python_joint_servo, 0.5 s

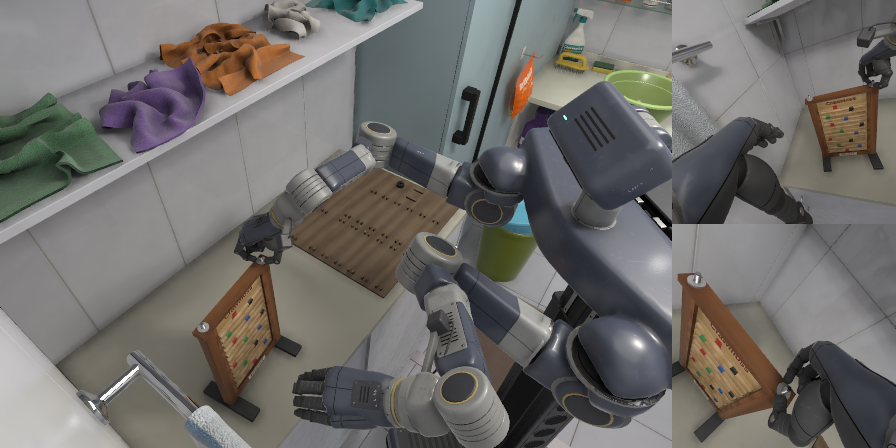R joints 36 95 -76 85 61 -87 62, 598 -179 1115, 0 0 -100, 97 -25 0, 8, tips 19 30 107, 18 62 108, 7 45 63, -10 43 56, -22 42 51. L joints -43 99 63 115 -53 -116 -61, 464 167 1199, 15 -36 -92, -95 19 -23, 96, tips 15 12 123, 21 -106 124, 4 -106 125, -13 -107 122, -28 -104 102. Torso joints 608. Base. Camera 505 461 1852, -8 -71 -70, -99 11 0
right.servo_j([0.626, 1.665, -1.332, 1.486, 1.068, -1.519, 1.079])
right.gripper.move(0.008)
right.move_thumb(0.019, 0.030, 0.107)
right.move_index(0.018, 0.062, 0.108)
right.move_middle(0.007, 0.045, 0.063)
right.move_ring(-0.010, 0.043, 0.056)
right.move_little(-0.022, 0.042, 0.051)
left.servo_j([-0.752, 1.732, 1.104, 2.013, -0.929, -2.020, -1.072])
left.gripper.move(0.096)
left.move_thumb(0.015, 0.012, 0.123)
left.move_index(0.021, -0.106, 0.124)
left.move_middle(0.004, -0.106, 0.125)
left.move_ring(-0.013, -0.107, 0.122)
left.move_little(-0.028, -0.104, 0.102)
torso.move(0.608)
base.move(0.000, 0.000, 0.000)

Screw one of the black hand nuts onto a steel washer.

right.servo_j([0.626, 1.665, -1.331, 1.485, 1.068, -1.519, 1.077])
right.gripper.move(0.019)
right.move_thumb(0.018, 0.023, 0.107)
right.move_index(0.017, 0.071, 0.108)
right.move_middle(0.007, 0.044, 0.068)
right.move_ring(-0.010, 0.041, 0.060)
right.move_little(-0.021, 0.040, 0.054)
